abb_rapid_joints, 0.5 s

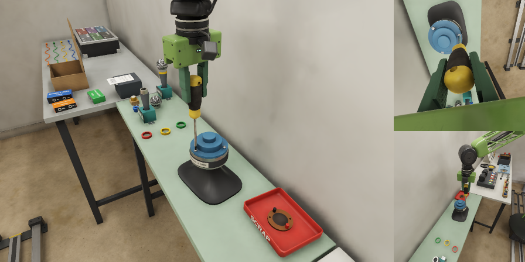R joints 5 38 77 0 65 -65, 957 -82 277, 0 0 -100, -86 51 0, 33. Torso joints 578. Base. Camera 504 -286 530, 75 33 -57, 39 -92 -2
MoveAbsJ [5.2,38.4,76.6,0.0,65.2,-64.7], vmax, fine, tool0;
g_MoveTo 32.5;
Set_torso [578.3];
Set_base [0.0,0.0,0.0];

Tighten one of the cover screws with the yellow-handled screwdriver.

MoveAbsJ [5.1,38.5,76.8,-0.1,64.9,-18.7], vmax, fine, tool0;
g_MoveTo 0.0;
